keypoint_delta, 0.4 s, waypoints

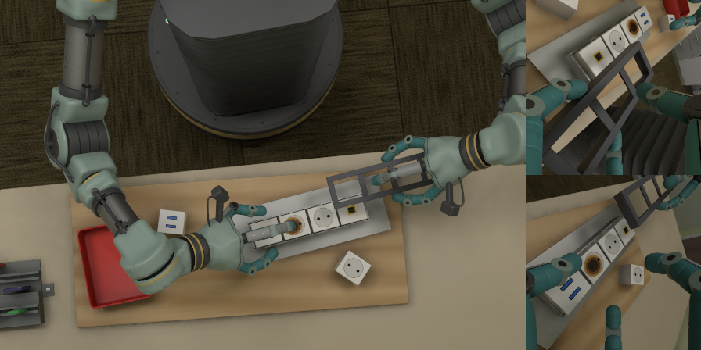R 23 1219 13, 78 58 21, 51 -40 -76, 70, tips 0 -43 147, 37 21 147, -37 21 147. L 228 1225 106, -73 65 -20, -63 -76 -16, 58, tips 0 34 147, 33 -18 147, -34 -19 147. Base. Camera 1354, 1 100 9, 100 -1 0

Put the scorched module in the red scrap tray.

R547527513501500503504495496t500500500i500501500m500501500 L551499528510512503490488498t500500500i459505482m542506482 B500500500
